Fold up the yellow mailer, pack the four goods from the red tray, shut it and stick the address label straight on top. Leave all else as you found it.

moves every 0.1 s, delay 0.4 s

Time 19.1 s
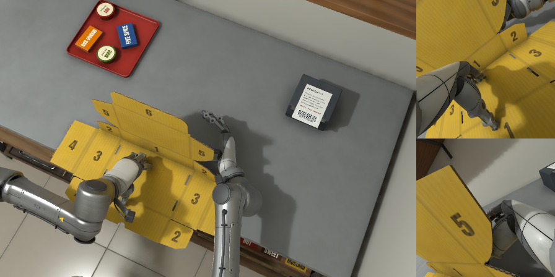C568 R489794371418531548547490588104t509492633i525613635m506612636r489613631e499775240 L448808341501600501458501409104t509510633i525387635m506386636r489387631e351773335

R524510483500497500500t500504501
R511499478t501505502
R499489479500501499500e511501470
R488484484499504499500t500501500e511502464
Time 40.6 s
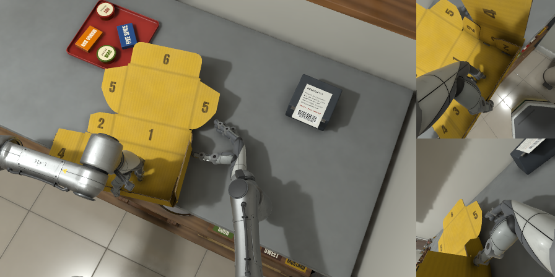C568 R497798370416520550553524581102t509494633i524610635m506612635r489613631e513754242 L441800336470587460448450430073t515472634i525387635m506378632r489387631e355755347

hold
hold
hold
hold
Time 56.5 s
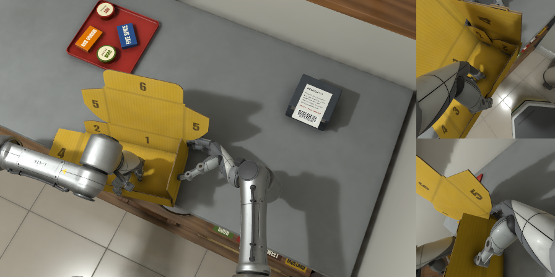C568 R481791353402519493502541591104t510495633i525621631m506635631r486631625e512750249 L441800336470587460448450430067t516465633i525387635m506378632r489387631e355755347

hold
Ri500498500
hold
Ri500498501
Ri500496502
Ri500495503
Ri500495502
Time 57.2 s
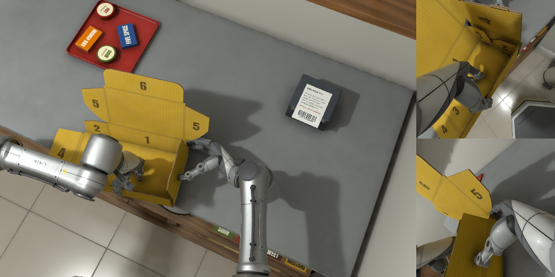C568 R481791353402519493502541591104t510495633i525622630m506635631r486631625e512750249 L441800336470587460448450430067t516465633i525387635m506378632r489387631e355755347

Ri500497501
hold
hold
Ri500499500
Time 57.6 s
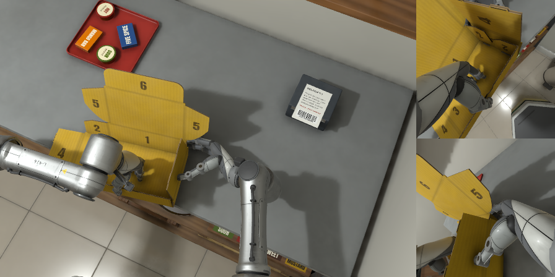C568 R481791353402519493502541591104t510495633i525622631m506635631r486631625e512750249 L441800336470587460448450430067t516465633i525387635m506378632r489387631e355755347

Ri500498501
hold
hold
hold
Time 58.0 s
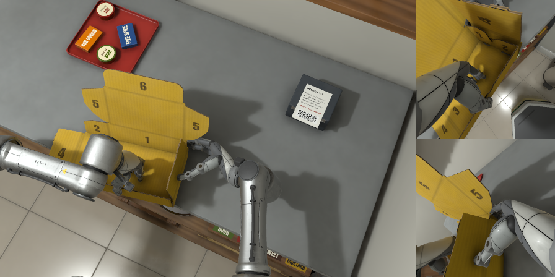C568 R481791353402519493502541591104t510495633i525621631m506635631r486631625e512750249 L441800336470587460448450430067t516465633i525387635m506378632r489387631e355755347

Ri500495502
hold
R499500500
Ri500497501
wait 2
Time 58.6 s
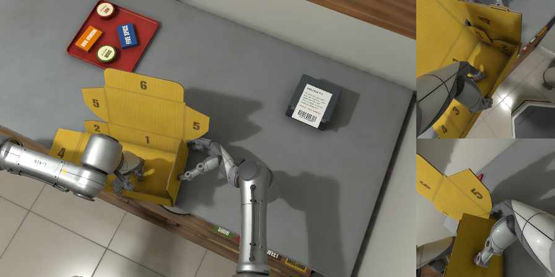C568 R481791353402519493502541591104t510495633i525622630m506635631r486631625e512750249 L441800336470587460448450430067t516465633i525387635m506378632r489387631e355755347

Ri500496502
hold
hold
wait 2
Ri501497501
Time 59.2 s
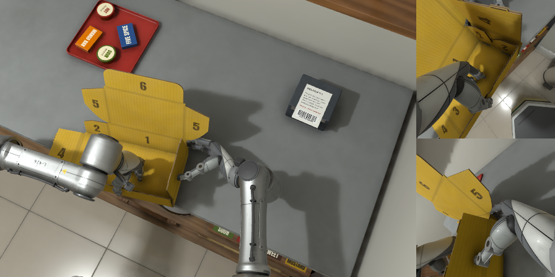C568 R481791353402519493502541591104t510495633i525621631m506635631r486631625e512750249 L441800336470587460448450430067t516465633i525387635m506378632r489387631e355755347

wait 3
Ri500497502
hold
Ri500498501
Ri500498500
Ri500500499
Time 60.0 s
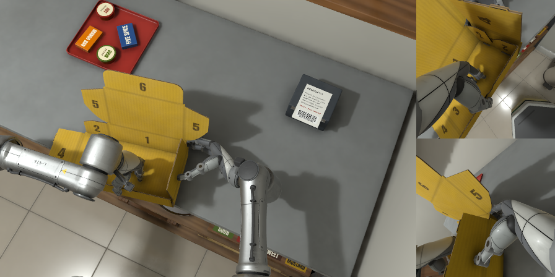C568 R481791353402519493502541591104t510495633i526621631m506635631r486631625e512750249 L441800336470587460448450430067t516465633i525387635m506378632r489387631e355755347

Ri500501499
Ri500499501
Ri500497502
hold
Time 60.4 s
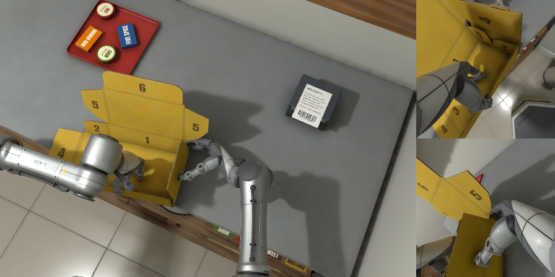C568 R481791353402519493502541591104t510495633i526621631m506635631r486631625e512750249 L441800336470587460448450430067t516465633i525387635m506378632r489387631e355755347

Ri500497501
Ri500498500
Ri500499500
Ri500498501
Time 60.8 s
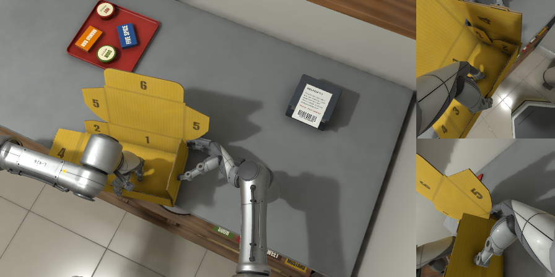C568 R481791353402519493502541591104t510495633i526623630m506635631r486631625e512750249 L441800336470587460448450430067t516465633i525387635m506378632r489387631e355755347

Ri500496502
hold
hold
hold
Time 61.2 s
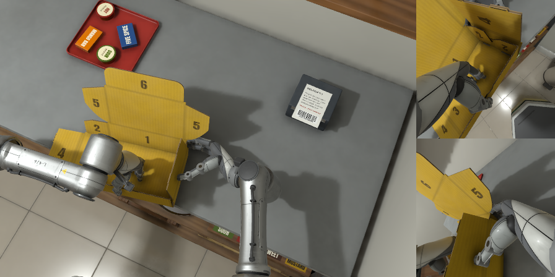C568 R481791353402519493502541591104t510495633i526623630m506635631r486631625e512750249 L441800336470587460448450430067t516465633i525387635m506378632r489387631e355755347

hold
hold
Ri500496502
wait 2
Ri500497501
hold
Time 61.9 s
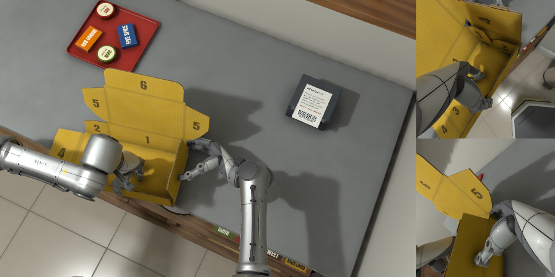C568 R481791353402519493502541591104t510495633i525622630m506635631r486631625e512750249 L441800336470587460448450430067t516465633i525387635m506378632r489387631e355755347

Ri500498500
Ri500498501
Ri500496502
hold
Ri500496501
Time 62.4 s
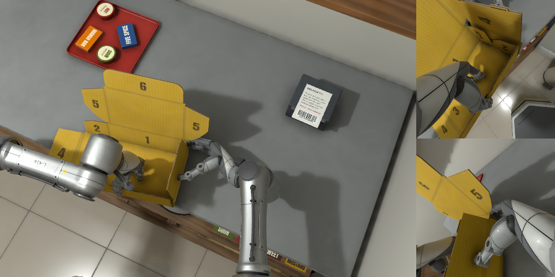C568 R481791353402519493502541591104t510495633i525621631m506635631r486631625e512750249 L441800336470587460448450430067t516465633i525387635m506378632r489387631e355755347

Ri500498501
Ri500498501
Ri500499501
hold
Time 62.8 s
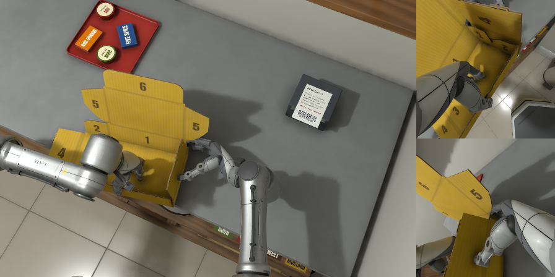C568 R481791353402519493502541591104t510495633i525621631m506635631r486631625e512750249 L441800336470587460448450430067t516465633i525387635m506378632r489387631e355755347

hold
Ri500497501
Ri500498500
hold
Ri500498501
Ri500498501
hold
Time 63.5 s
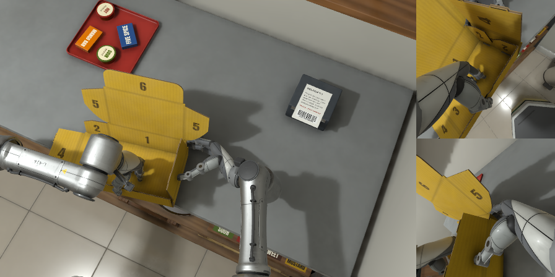C568 R481791353402519493502541591104t510495633i525622631m506635631r486631625e512750249 L441800336470587460448450430067t516465633i525387635m506378632r489387631e355755347

Ri500497501
Ri500496502
hold
Ri500496502
Ri500495502
hold
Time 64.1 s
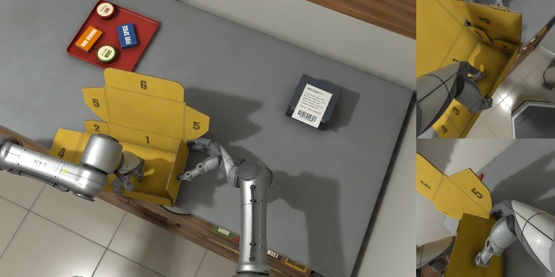C568 R481791353402519493502541591104t510495633i525622630m506635631r486631625e512750249 L441800336470587460448450430067t516465633i525387635m506378632r489387631e355755347

hold
Ri500497501
hold
hold
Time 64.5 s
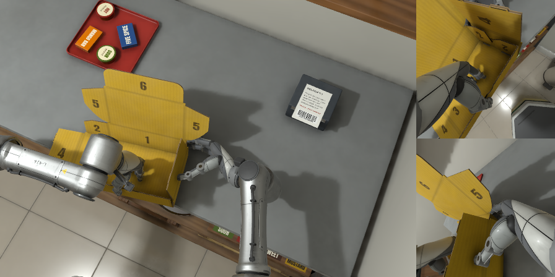C568 R481791353402519493502541591104t510495633i525621631m506635631r486631625e512750249 L441800336470587460448450430067t516465633i525387635m506378632r489387631e355755347

hold
hold
Ri500496502
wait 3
Ri500497501
hold
hold
Ri500498501
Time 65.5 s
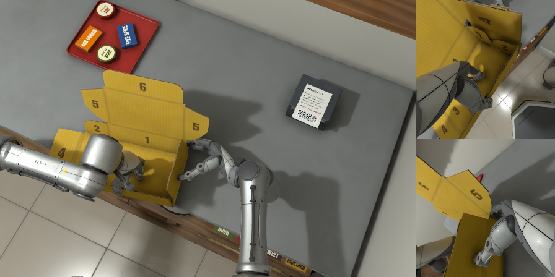C568 R481791353402519493502541591104t510495633i525621631m506635631r486631625e512750249 L441800336470587460448450430067t516465633i525387635m506378632r489387631e355755347

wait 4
Ri501498501
hold
Ri500499500
hold
Ri500499500
Ri500497502
Ri500496502
Ri500496502
Ri500497501
Ri500499500
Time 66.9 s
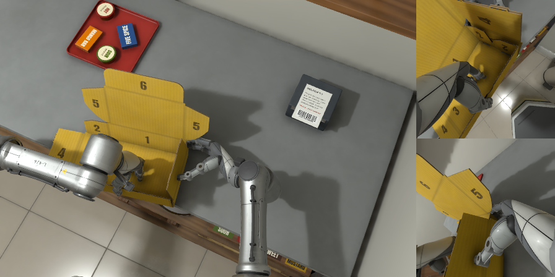C568 R481791353402519493502541591104t510495633i526622630m506635631r486631625e512750249 L441800336470587460448450430067t516465633i525387635m506378632r489387631e355755347

hold
hold
Ri500497502
Ri500496502
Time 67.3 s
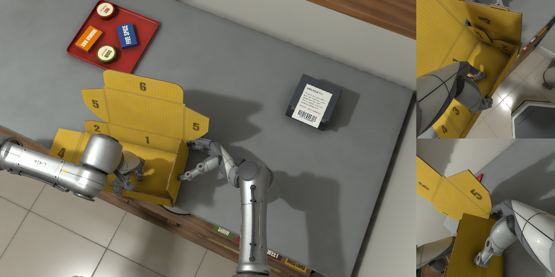C568 R481791353402519493502541591104t510495633i525621631m506635631r486631625e512750249 L441800336470587460448450430067t516465633i525387635m506378632r489387631e355755347

Ri500497501
hold
Ri500499500
hold
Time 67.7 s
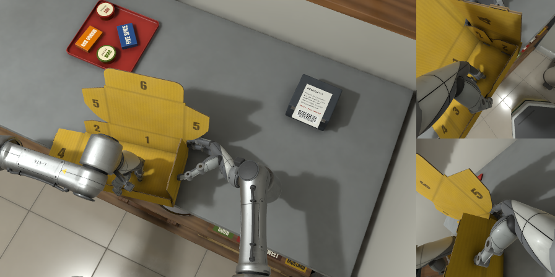C568 R481791353402519493502541591104t510495633i525623630m506635631r486631625e512750249 L441800336470587460448450430067t516465633i525387635m506378632r489387631e355755347

hold
Ri500497501
hold
Ri500496502
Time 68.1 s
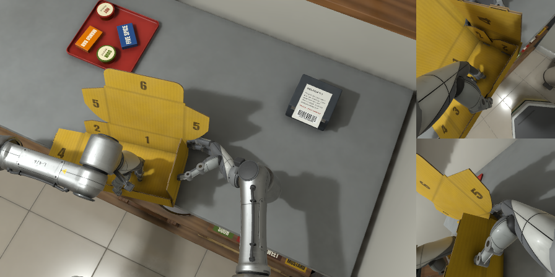C568 R481791353402519493502541591104t510495633i525622630m506635631r486631625e512750249 L441800336470587460448450430067t516465633i525387635m506378632r489387631e355755347

hold
Ri500495502
hold
hold
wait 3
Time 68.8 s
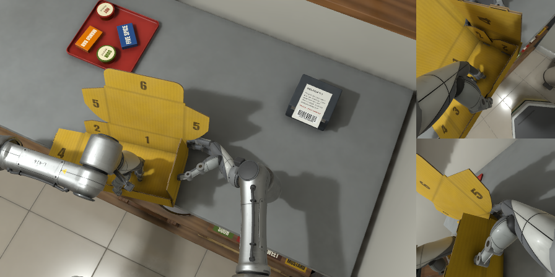C568 R481791353402519493502541591104t510495633i525621631m506635631r486631625e512750249 L441800336470587460448450430067t516465633i525387635m506378632r489387631e355755347

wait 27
Rt499495500i500502500m501489503r502489505
Ri499488506m501478505r503482507
hold
Rt500500501i499484506r501489503
Rt500502501i500491503m500495500r501492502
Rm500496500r501493502
Rt500502501i501497501r501493502
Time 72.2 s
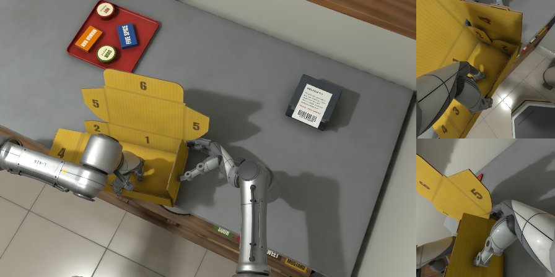C568 R481791353402519493502541591104t509491633i525622631m506624634r487623629e512750249 L441800336470587460448450430067t516465633i525387635m506378632r489387631e355755347

Ri500499500r501492502
hold
Ri500501499
Ri501504499m500499500r501492501
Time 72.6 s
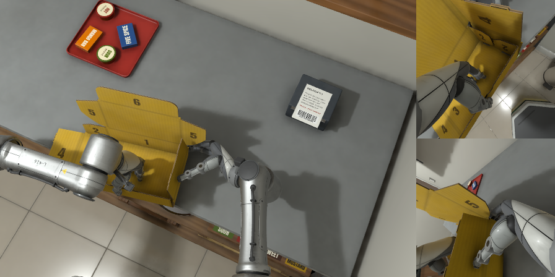C568 R481791353402519493502541591104t509491633i524608636m506613635r488616631e512750249 L441800336470587460448450430067t516465633i525387635m506378632r489387631e355755347

Ri501506498m500501500
R495499500499502500500i501506498
R489499501497504500500m500501500r500492502
R484500500499506500500i500505499
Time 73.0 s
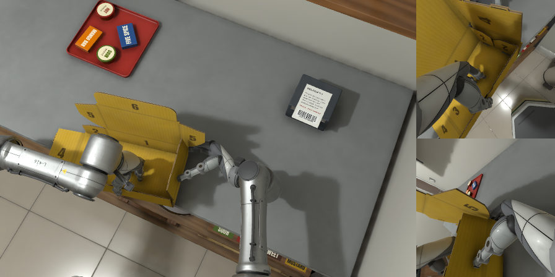C568 R481791353402519493502541591101t509491633i524605637m506611635r489614631e512750249 L441800336470587460448450430067t516465633i525387635m506378632r489387631e355755347

R482504499503508500500i500506498
R483507500505508500500i500504499r499491503
R484508503505506500500t500500499r499491503
R487509509504504499500
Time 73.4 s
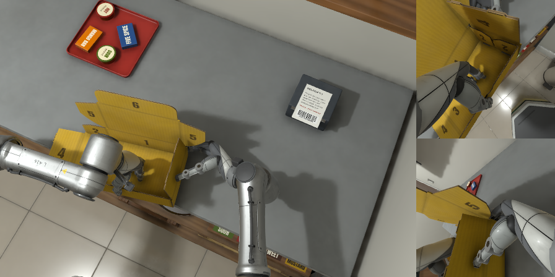C568 R479791353402519496505542590103t509491633i525608636m506612635r489615630e513750248 L441800336470587460448450430067t516465633i525387635m506378632r489387631e355755347

R491508515t500502500
R497506517502505499500t501505502
R504503516503510498500t501506502r500502499
R508502514503513498500t501509503r500506498e504495496
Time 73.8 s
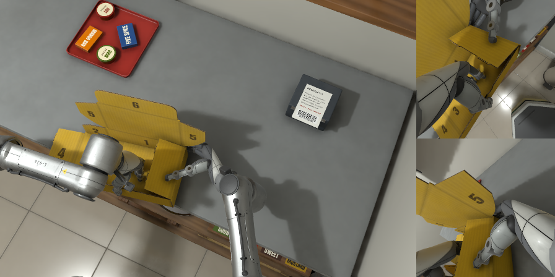C568 R474793354402520508515536592104t509490633i525613635m506613635r489612631e514753242 L441800336470587461448450430067t516465633i525387635m506378632r489387631e355755347

R510501514503515498500t501510503r500507498e505492496
R509501513503514497500t501510503
R506501510503511498500t501509503
R504501506502506499500t501508502
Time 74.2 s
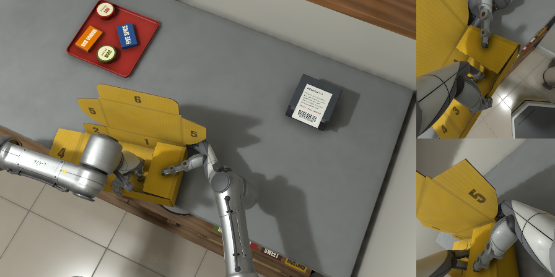C568 R473794361404522516522533592104t508486632i525612635m506613635r489606633e512754244 L441800336470587460448450430066t516465633i525387635m506377632r489387631e355755347

Rt501508502
hold
Rt501507502
Rt501506502 Lt499504501i500502501m501499502r500501500
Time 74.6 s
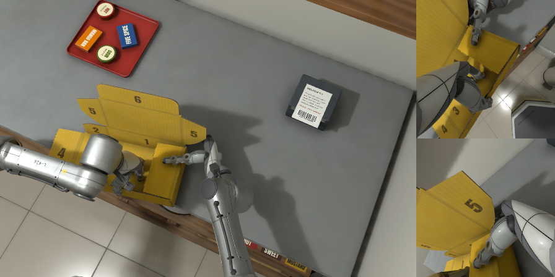C568 R477794366409523534540529587104t509490633i525612635m506613635r489613631e514750243 L441800336470587460448450430067t516465633i525387635m506377632r489387631e355755347

L496505499t498509502i500506501m500514504r500504500
Rt501505502 L496493498i500509501m500518504r500507500
Rt501505501 L497475498i500509500m500521503r500510500e504476511
L498455499t499504500m500512500r500511500e505452521
Rt500503501 L499454498499503499500t499505500i500505499m500509500r500511500e504454518
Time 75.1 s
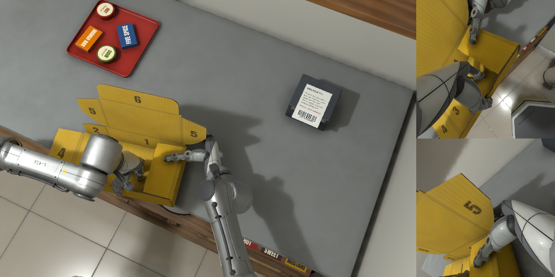C568 R477794367409523536541529586104t509492633i525612635m506613635r489613631e515750243 L441800336470587460448450430067t516466633i525387635m506377632r489387631e355755347

Rt500502501 L502463500501508497500t499507500i500507500m500509500r500511500e503469510
Rt500499500 L505478502502512494500t499508500i500510500m500511500r500511500
L507490502502514493500i500511500m500510500r500505500
R498501500t500498499 L506496502503515493500t500493499i500503500m500501500r500501500
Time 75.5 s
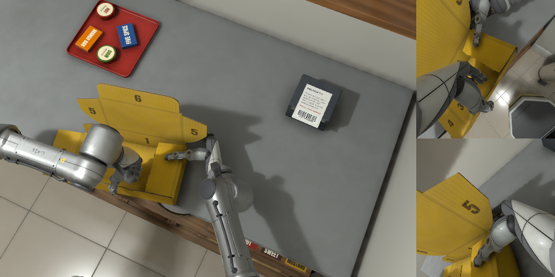C568 R478794368409523536541529586103t509493634i525612635m506613635r489613631e515749243 L441790335467584456450445433059t514474634i525399636m507398635r489398631e356745352

Rt500498499 L506498502504516492500t500503500m500499500r500501500
Rt500497499 L506498501503516492500i500501500m500502500r500502500
L506498501503515492500i500503500e496507499
Rt500497499 L506498502503515492500e496510498
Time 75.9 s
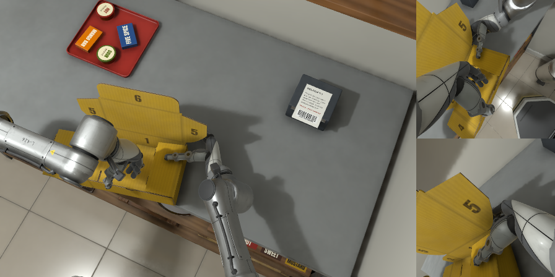C568 R478794367409523536541529586102t509494634i525612635m506613635r489613631e515749242 L443779336467587464436451441056t513482634i525410636m507410635r489411631e355737354

Rt500497499 L506498502503515492500r500501500
L506497501503515492500
Rt500497499 L505497501504515491500
L505498502504515491500
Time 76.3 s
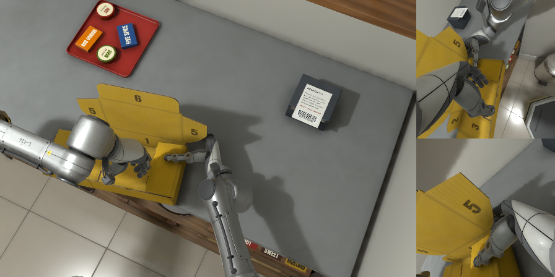C568 R478794367410523536541528586104t509492633i525612635m506613635r489613631e515749242 L446779338470592476418462456056t513484634i525412636m507412636r489412631e354737355

Rt500499500 L505498502503515492500
L506498502503516492500
Rt500501501 L506498502503516492500
L505498503503515492500
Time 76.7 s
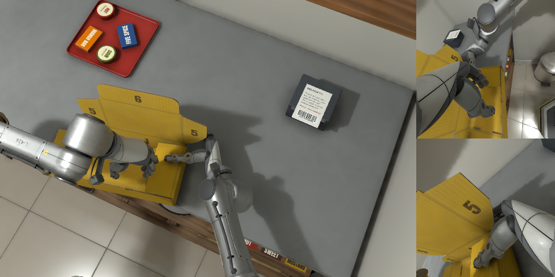C568 R478794367410523536541528586104t509490633i525612635m506613635r489613631e515749242 L450778339477597488406475475056t513485634i525413636m506413636r489413631e351739355

Rt500502500 L505498502503515492500
L508499501503515492500
L513501500503514492500
L524508496502510494500
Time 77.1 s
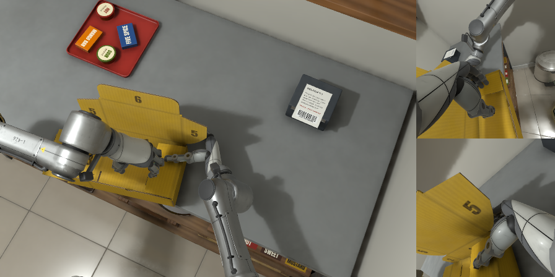C568 R478794367410523536541528586104t509490633i525612635m506613635r489613631e515749242 L453777341487599497401487498056t513485634i525413636m506413636r489413631e349740355

Rt500502501 L536516491501505497500
L534520491
Rt500503501 L521520493
Rt501504500 L508514497
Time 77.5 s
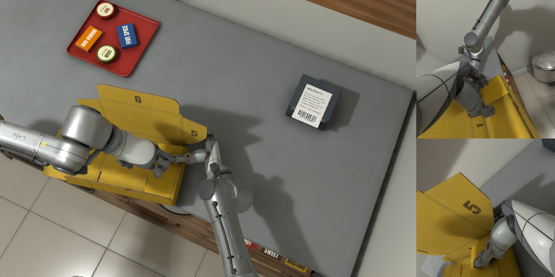C568 R478794367410523536541529586104t509491633i525612635m506613635r489613631e515750242 L458777342499600504402498520056t513485634i525413636m506413636r489413631e348741355

L501505499
hold
hold
hold
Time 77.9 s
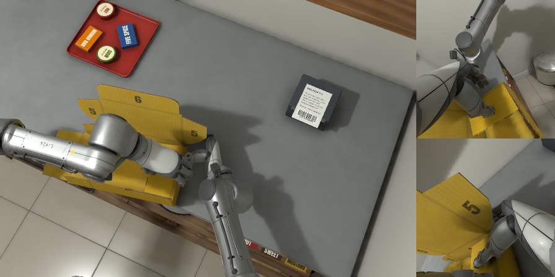C568 R478794367409523536541529586104t509491633i525612635m506613635r489613631e515750242 L472785339501600504403500524056t513485634i525413636m506413636r489413631e360744350

hold
hold
hold
hold
hold
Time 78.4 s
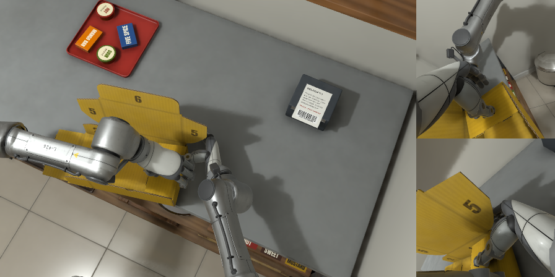C568 R478794367409523536541529586103t509493633i525612635m506613635r489613631e515750242 L472787339501600505403500524056t513485634i525413636m506413636r489413631e360745349

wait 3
L498505499t500498500i500502500m500502500r500502500
L499512499t501495500i500506500m500506500r500506500
L499515500t501492500i500509500m500509500r500509500
R500499500501501499500 L500515500t502490500i500510500m500511500r500510500
R504493500499501496500t500499501 L500516499500501500500t501496500m500505500r500505500
R509487500497501493500t499496500 L500516498500502500500t501495500i500501500m500499500r500501500
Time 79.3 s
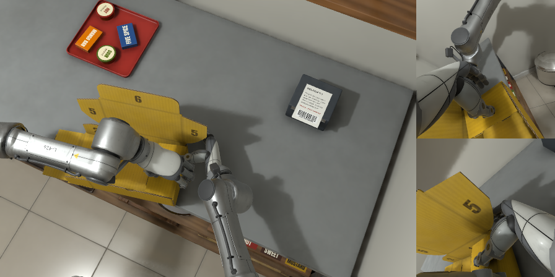C568 R478794367410523536541528586103t509493633i525612635m506613635r489613631e515750242 L472789339501600505403500524054t513484634i525414636m506414636r489414631e360746349

R516485499496500489500 L499517499t501494499i500499499r500499500
R521486498495500486500 L499517499t500493499i500507499m500503499r500501500
R519488497495499486500t500499500 L501516499500501499500t500494499m500505499
R515490498496499489500e504470508 L501515498501502499500t500496499
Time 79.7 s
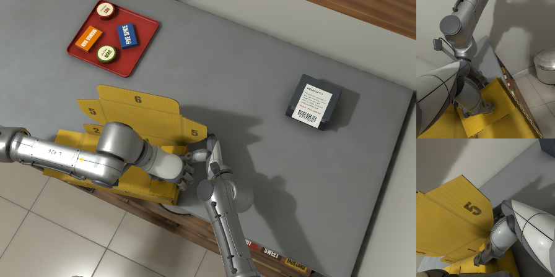C568 R480793368411527536543528586103t509493633i525612635m506613635r489613631e516747243 L473795339501600504403500525039t514478635i525423636m506423636r489423631e361749347

R507495499498500494500 L500514498t500495499i499506499m500504500r500501500
R500497499499500498500 L500511499500501500500t500493499i499506499r500502500
L499506500t500493499i499506499m500503500
L498502500t500492498i500507498m500503499
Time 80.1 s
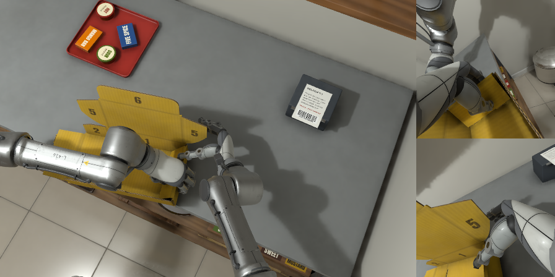C568 R488789367417545533548525584104t509490633i525612635m506613635r489613631e521729245 L474802339501600505404500527031t515472634i525426636m506425635r489424631e361752346

Lt499492498i500508498m500504499r500502499
R498499500 Lt499492498i499508498
Lt499495499i499506499m500502500
Lt498498500i499504499m500501500
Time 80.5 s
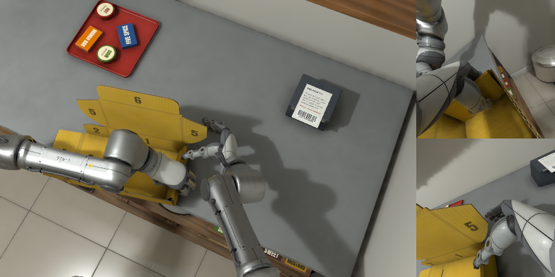C568 R490788367419548533548525584104t509490633i525612635m506613635r489613631e521724246 L474806338501600505404500528023t516468633i524429635m506428635r489426631e362754344

Lt498500500i500503500m500499500r500499501
Lt498501500i500502500
R497498499 Lt498502500i500501500
R496497498 Lt498502501
R496497498 Lt499502501r500501500
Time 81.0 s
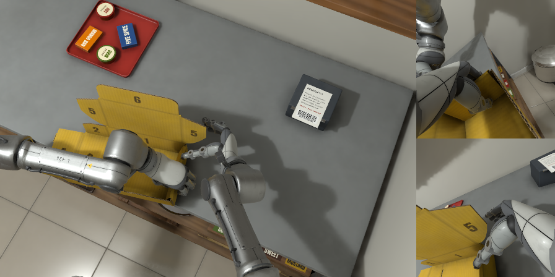C568 R490788367419548533548525584104t509490633i525612635m506613635r489613631e521724246 L474806338502600505404500528021t516468633i525430635m507430635r489427631e362754344

Lt499501500i500501500
Lt499500500
Lt499499500i500501500
Lt499499500m500499501
L499500499t500493498i500502499m500501500r500501500
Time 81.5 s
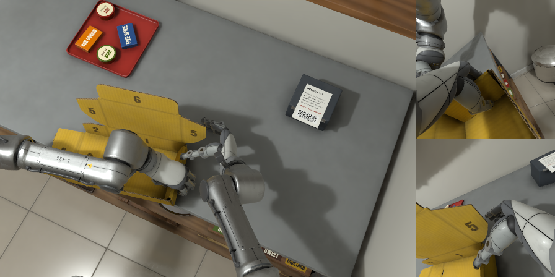C568 R489788366419548533548525584104t509490633i525612635m506613635r489613631e522723246 L474806338501600505404500528026t515472634i525430635m507429635r489426631e362754344

L499500499500502500500t501479494i499509497m500505499r500503499
L500499499500503500500t503469489i498515495m500508497r500504499
L501499499t502474490i498516495r500504499
L501499499500501500500t501477491i498518494m499508497
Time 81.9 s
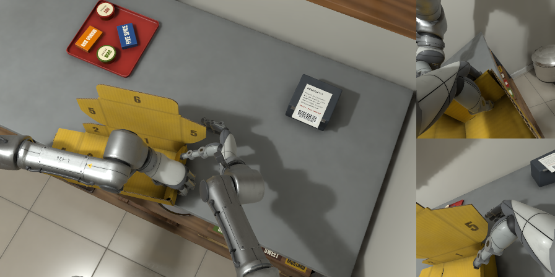C568 R489788366419548533548525584104t509490633i525612635m506613635r489613631e522723246 L474806338501600505404500528028t515473634i525430636m507429635r489427631e362754344

L501498498t500479492i498518494m499508497r500503500
L502498498t499480492i498517494m500507498
L502498498t499479491i498516494m500506498r500503500
Lt500477490i498517494m500507498r500503499
